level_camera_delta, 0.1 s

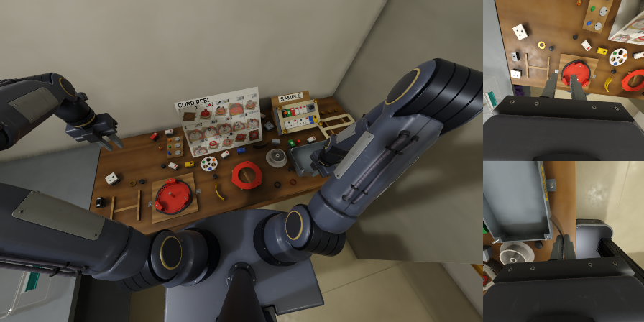R 342 686 329, 0 100 0, 28 0 -96, 3. L -453 471 334, 0 100 0, 94 0 33, 26. Base. Camera 1588, 0 87 50, 100 0 0

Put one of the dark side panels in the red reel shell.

R487497500500491500497 L501500500 B500500500
